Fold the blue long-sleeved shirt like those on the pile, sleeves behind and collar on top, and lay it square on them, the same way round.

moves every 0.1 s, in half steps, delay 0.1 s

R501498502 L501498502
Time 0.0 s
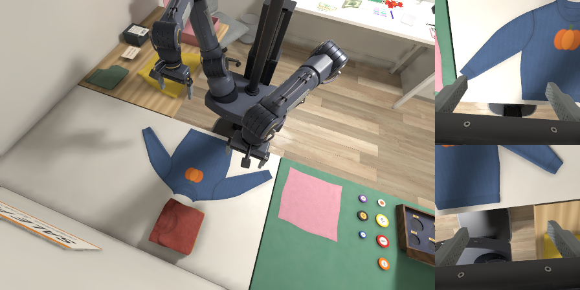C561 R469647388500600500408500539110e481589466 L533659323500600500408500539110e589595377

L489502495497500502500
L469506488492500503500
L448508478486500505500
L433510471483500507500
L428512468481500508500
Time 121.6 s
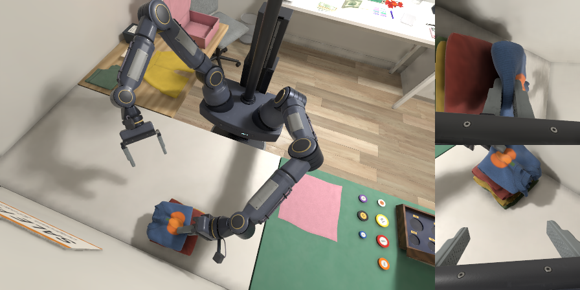C561 R447671326532571437411500455108e452601433 L479692266413549497451415519014e583643322

L526510491
L520508493
L515506497
hold
hold
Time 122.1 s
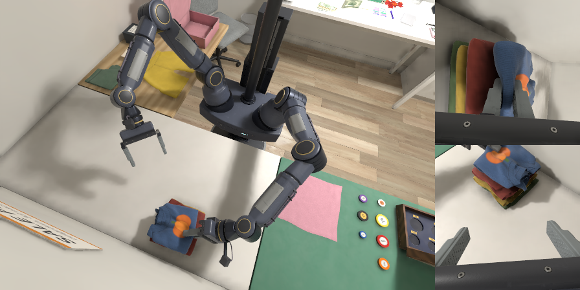C561 R447671326532571437411500455108e452601433 L483694264413549497451415519014e586644321

L503500500
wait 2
R502500499501502494500
R501504494505506489496
R500508490507510485500
R502510489506512484491
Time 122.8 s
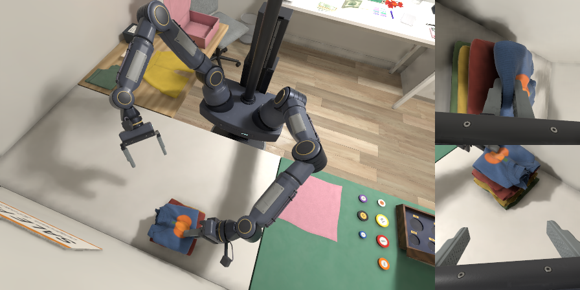C561 R447672325534570438409507459106e450602431 L483694264413549497451415519014e586644321

R502510489506512481500
R501510487506512481495
R500510486508514480500
R501512484508516477495
R501514484510516476500
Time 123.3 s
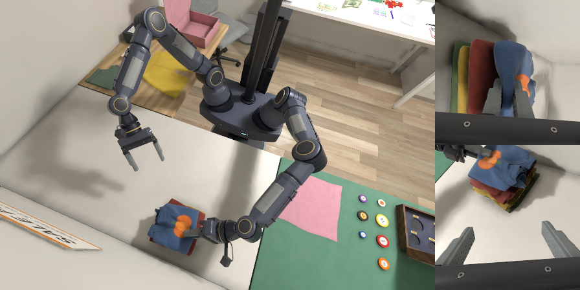C561 R447675321539568438408526471089e448605427 L483694264413549497451415519014e586644321

R500514483510516476495
R500512483510516476500
R500514483509518474494
R500514483509518474500
R499516481510518473494
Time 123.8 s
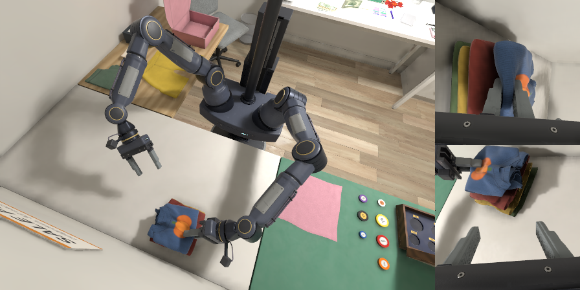C561 R447679316544564437413548488078e444609422 L483694264413549497451415519014e586644321

R501514480510518473500
R501516480510518473494
R501514480509518471500
R499514481510518473495
R499514481510518473500
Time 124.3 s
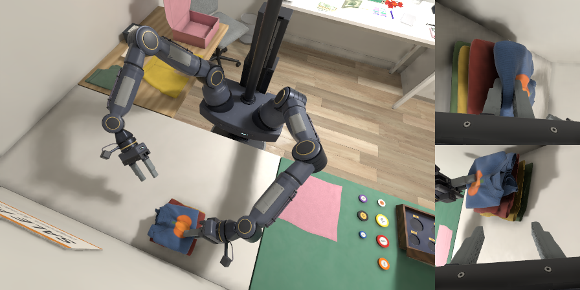C561 R446683311549559436427568507061e441615416 L483694264413549497451415519014e586644321

R499514481509518474494
R499514481509516474500
R499512481510516476496
R500512483508516477500
R501512484508516477495
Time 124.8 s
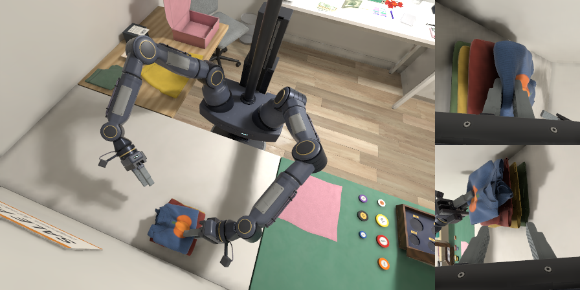C561 R446687306552553433446581523051e439620411 L483694264413549497451415519014e586644321

R500512486508516477500
R500510486508514480497
R498508487507512483500
R499508488506512484497
R499508488506512484500
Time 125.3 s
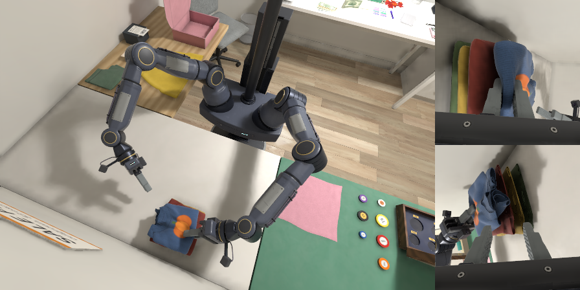C561 R445690302553549431465587534040e437624408 L483694264413549497451415519014e586644321

R501506492505510487500
R501502494
hold
hold
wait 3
R505504497499500498500
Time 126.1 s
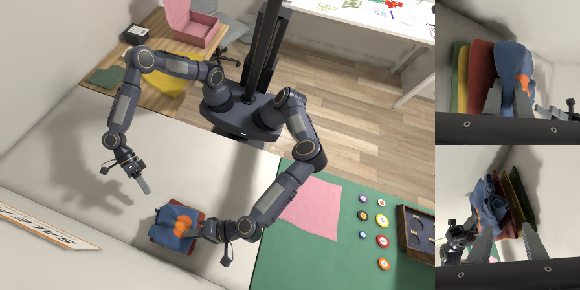C561 R445691301553547429471588538040e437626407 L483694264413549497451415519014e586644321

R507508490
R510514483496500498500
R514514478496500498500
R517516476496500498500
R519512474
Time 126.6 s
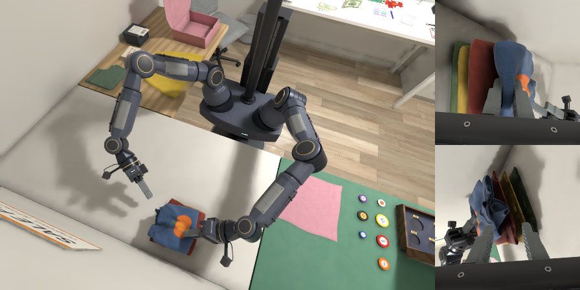C561 R448695296554544428473590535040e436630404 L483694264413549497451415519014e586644321

R519512474496500498500
R520508473
R517506478
R514502485
R507500493
